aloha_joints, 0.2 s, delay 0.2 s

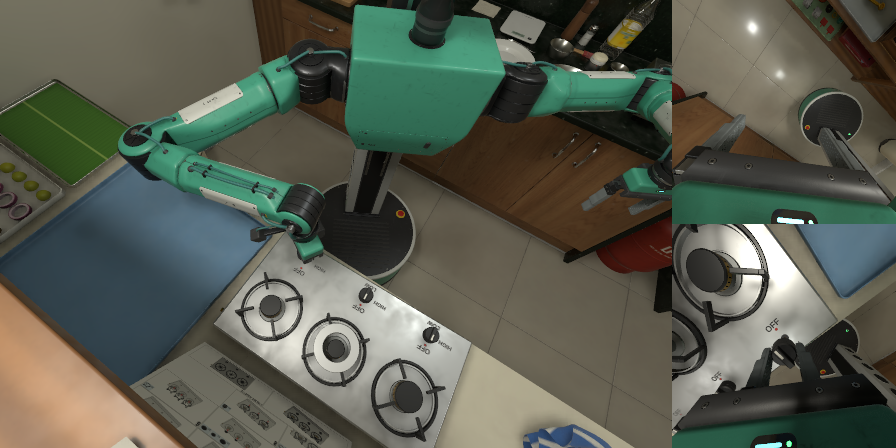R joints 76 56 -74 128 87 -99 131, 447 -232 140, -1 0 -100, -87 -49 1, 35. L joints 103 105 -82 130 -79 108 -154, 312 504 245, 0 0 -100, 0 -100 0, 110. Torso joints 610. Base. Camera 726 -186 833, -46 4 -89, -6 100 7
[1.803, 1.832, -1.424, 2.265, -1.374, 1.893, -2.681, 1.00, 1.325, 0.976, -1.287, 2.231, 1.512, -1.722, 2.284, 0.32, 0.610, 0.000, 0.000, 0.000]

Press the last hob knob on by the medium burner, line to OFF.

[1.802, 1.831, -1.424, 2.265, -1.374, 1.893, -2.680, 1.00, 1.275, 0.969, -1.320, 2.236, 1.441, -1.691, 2.293, 0.00, 0.610, 0.000, 0.000, 0.000]
